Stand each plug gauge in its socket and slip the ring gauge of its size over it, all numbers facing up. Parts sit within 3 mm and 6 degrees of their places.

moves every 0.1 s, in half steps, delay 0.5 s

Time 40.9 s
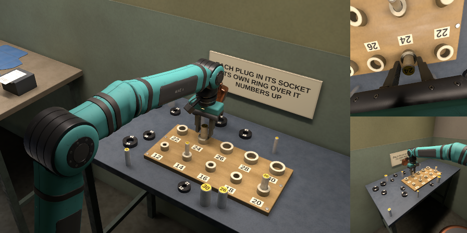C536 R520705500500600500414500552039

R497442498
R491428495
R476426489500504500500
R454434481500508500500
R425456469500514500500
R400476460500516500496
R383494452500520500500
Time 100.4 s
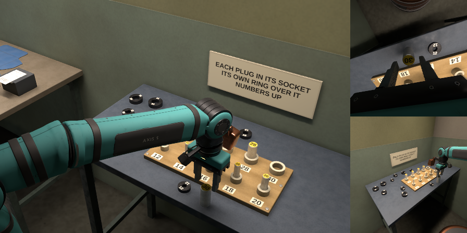C536 R517699432500600500422500562050

R497542500
R497528498500500500495
R498512499
hold
hold
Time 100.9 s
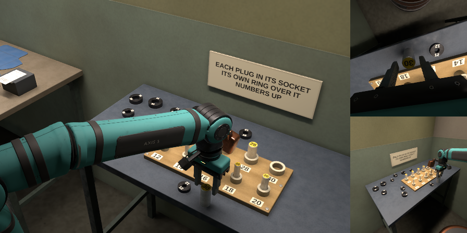C536 R517705432500600500422500562045

R498498499500500500495
hold
R498496499500500500495
hold
R498496499500500500495
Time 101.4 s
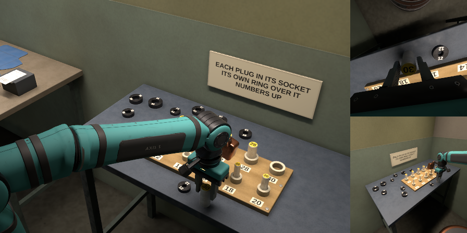C536 R517709432500600500422500562040

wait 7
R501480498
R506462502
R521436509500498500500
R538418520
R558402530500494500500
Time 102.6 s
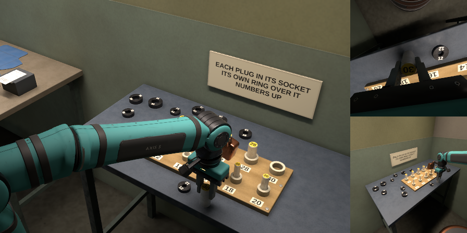C536 R517709432500600500422500562031

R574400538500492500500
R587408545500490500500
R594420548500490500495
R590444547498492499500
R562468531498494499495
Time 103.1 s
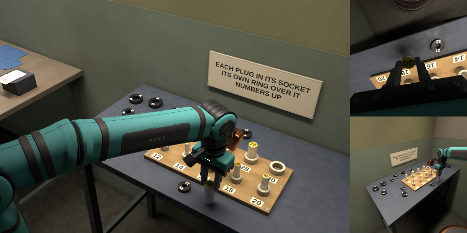C536 R523697435500600500421500561032

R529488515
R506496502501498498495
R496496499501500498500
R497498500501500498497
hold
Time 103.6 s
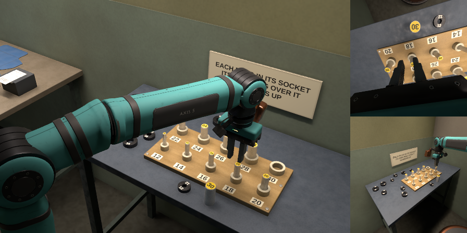C536 R541682444500600500417500556016

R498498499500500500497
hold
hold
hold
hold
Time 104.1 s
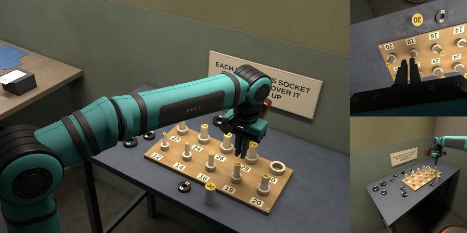C536 R541682444500600500417500556007

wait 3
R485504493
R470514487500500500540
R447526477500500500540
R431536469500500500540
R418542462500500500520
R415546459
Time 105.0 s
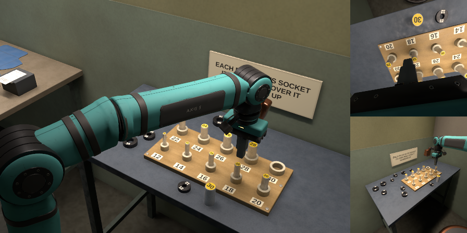C536 R541682444500600500417500556000

R420548463
R431548469
R452542477
R470534484
R486520492
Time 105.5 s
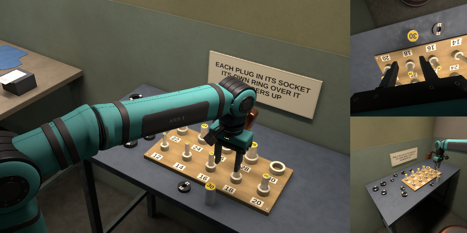C536 R528690438500600500417500556050

R492510497
hold
hold
hold
R505500497
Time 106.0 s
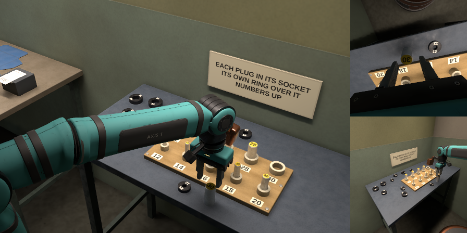C536 R519698433500600500417500556050

R511504496
R512516497
R507530498501498498500
R501542498
R498546499500500500495
R498538499500500500500
R498524499500500500495
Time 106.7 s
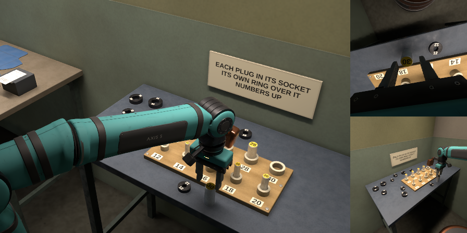C536 R520699433500600500417500556050

R498512499
hold
hold
R498498499500500500495
hold
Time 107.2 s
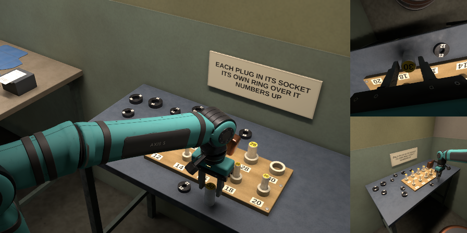C536 R520708433500600500417500555040

R498498499500500500495
hold
R498498499500500500495
hold
hold
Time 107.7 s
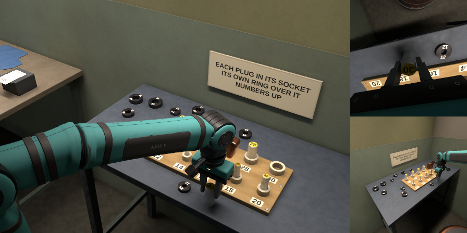C536 R520709433500600500417500555035

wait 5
R500484500
R505466504
R517438511500498500500
R532418517
R550398527500494500500
R567394535500494500500
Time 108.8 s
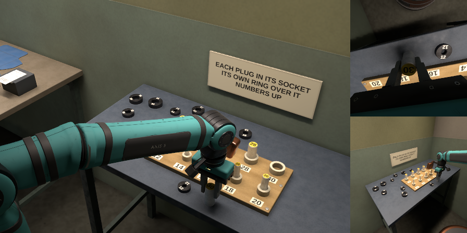C536 R520709433500600500417500555031

R579398542501492498500
R588414546501490498500
R599438552501490498500
R607462555500488500500
R614490559500488500500
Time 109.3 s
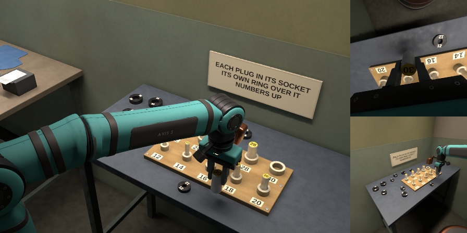C536 R528693437500600500415500553031

R616512560498488499500
R614530559498488499500
R610542558498490499500
R599550552501490498500
R584554545501492498500
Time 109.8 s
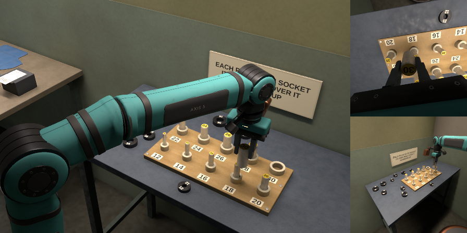C536 R549682448500600500412500547031

R559548531501494498500
R535538520500496500500
R515520510
hold
hold
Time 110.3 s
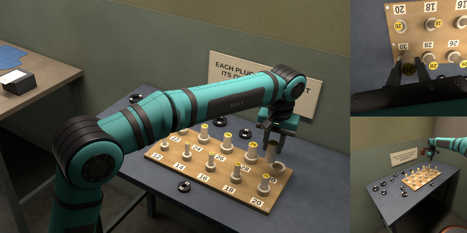C536 R571691459500600500408500540031

hold
R498500499
R498504499
R497510500
R497514500
